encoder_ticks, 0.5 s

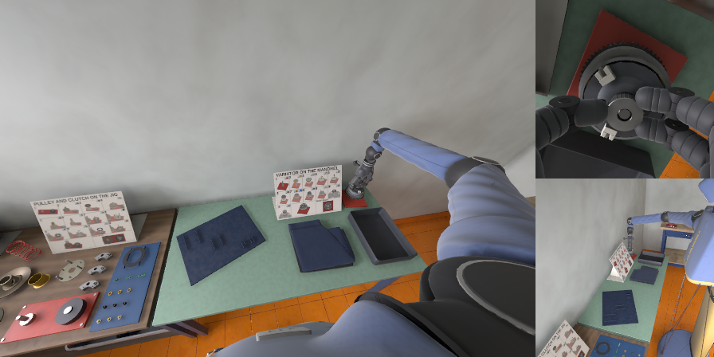R joints 57 62 -68 56 -76 -9 160, 729 -810 904, -1 0 -100, 17 -99 0, 23, tips 0 -26 159, 15 18 160, -15 21 160. Torso joints 914. Base. Camera 136 -36 1734, 69 -21 -69, -29 -96 -1
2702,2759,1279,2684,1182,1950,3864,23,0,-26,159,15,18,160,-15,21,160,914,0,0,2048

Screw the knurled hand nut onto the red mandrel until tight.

2710,2760,1263,2685,1186,1957,3740,30,0,-30,159,15,23,160,-15,25,161,914,0,0,2048
